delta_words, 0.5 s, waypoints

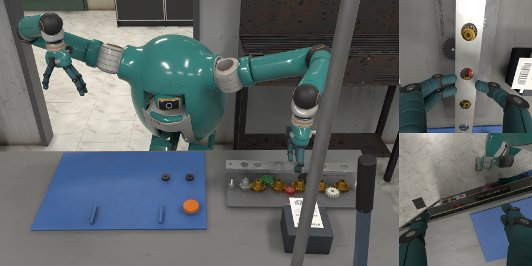R -481 692 1299, 0 100 0, 97 0 -25, 126, tips 0 -75 146, 12 74 147, -12 74 147. L 295 794 993, -1 100 -4, -5 -4 -100, 30, tips 0 25 137, 12 -22 136, -12 -22 136. Base. Camera 902, 0 56 83, 100 0 0

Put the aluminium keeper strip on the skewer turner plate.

R right 0i500500500m500500500 L right 3 down 35 ccw 2 close 15t500488495i500508497m500509497
